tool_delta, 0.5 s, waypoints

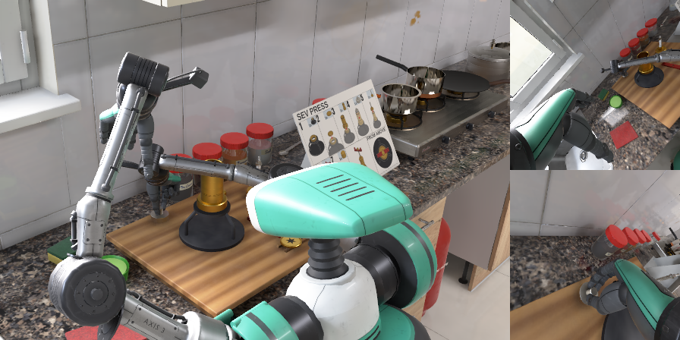R -222 893 1451, 0 100 -1, 13 1 99, 10, tips 15 33 124, 24 58 125, 7 59 125, -10 40 61, -21 40 55. L -193 528 1028, 1 100 1, 48 1 -88, 96, tips 15 12 123, 21 -106 124, 4 -106 125, -13 -107 122, -28 -104 102. Base. Camera 972, 2 47 88, 100 -4 0

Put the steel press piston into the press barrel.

R489495465500500495490t501511497i499495499m500495498r500501496l500501496 L500500500500500500500 B500500500
